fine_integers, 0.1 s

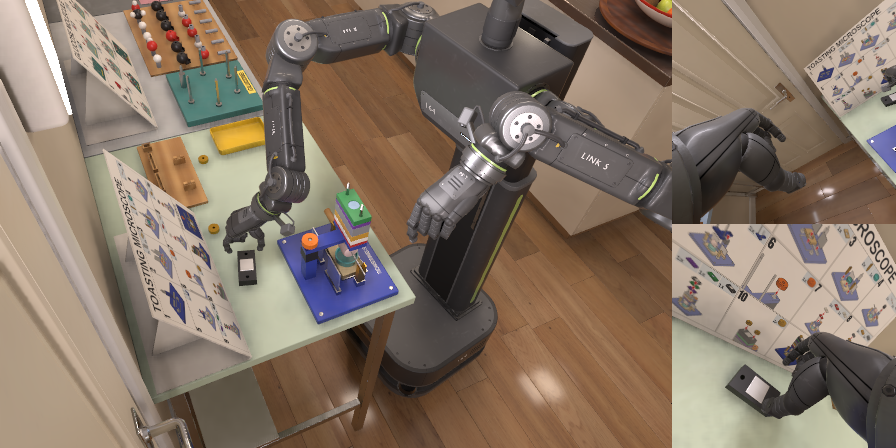R 613 -72 83, -1 0 -100, 90 -44 -1, 35, tips 12 6 105, 12 71 105, 6 36 62, -8 34 55, -18 33 50. L 472 280 420, 0 0 -100, -100 4 0, 33, tips 13 -8 105, 12 -70 105, 5 -37 62, -9 -34 56, -18 -33 50. Base. Camera 926 606 1046, -41 -50 -76, -81 58 6
61298,-7155,8318,-26656,-16548,212,3465,1225,641,10466,1204,7123,10536,569,3609,6191,-846,3376,5527,-1817,3293,5003,47165,28028,41966,21735,-22647,2,3292,1297,-791,10450,1237,-7017,10529,549,-3670,6207,-860,-3369,5573,-1820,-3250,4993,0,0,0

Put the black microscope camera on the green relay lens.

61216,-7037,5211,-26667,-16572,94,3514,1243,599,10464,1207,7138,10536,570,3647,6135,-835,3418,5508,-1751,3291,4948,47166,28024,41941,21736,-22647,-14,3265,1288,-832,10448,1238,-7031,10530,550,-3671,6217,-862,-3371,5587,-1738,-3234,4928,15,-13,5
